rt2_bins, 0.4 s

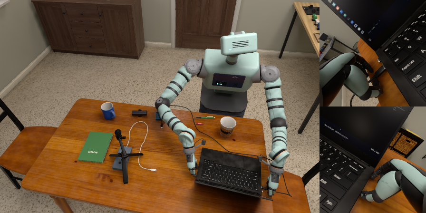R 694 -133 13, 2 34 -94, 100 -5 0, 21, tips 12 16 104, 12 62 105, 5 37 62. L 726 232 -2, 0 0 -100, -100 1 0, 10, tips 14 -23 90, 15 -56 91, 5 -37 62. Base. Camera 1382 -144 1151, -70 -17 -69, -20 98 -4

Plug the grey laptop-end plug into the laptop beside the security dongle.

0 128 128 128 128 128 128 190 128 128 128 129 129 128 128 128 128 128 128 126 128 128 128 224 128 128 128 128 128 128 128 128 128 128 128 128
